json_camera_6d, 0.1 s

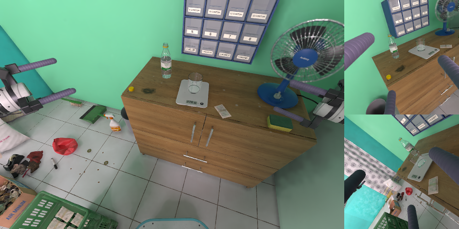R 413 -78 533, -72 -48 51, 70 -51 50, 116. L -353 -108 490, 73 -46 50, 68 55 -48, 116. Camera 584, 0 -65 -76
{"right": {"position": [0.413, -0.078, 0.533], "rotation": [-0.019, -0.713, -0.701, 0.698, -0.511, 0.501], "gripper": 0.116}, "left": {"position": [-0.353, -0.108, 0.490], "rotation": [0.054, -0.695, -0.717, 0.684, 0.549, -0.481], "gripper": 0.116}}

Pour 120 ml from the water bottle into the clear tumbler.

{"right": {"position": [0.394, -0.088, 0.541], "rotation": [-0.008, -0.708, -0.706, 0.720, -0.494, 0.488], "gripper": 0.116}, "left": {"position": [-0.328, -0.121, 0.523], "rotation": [0.062, -0.703, -0.708, 0.720, 0.523, -0.456], "gripper": 0.116}}
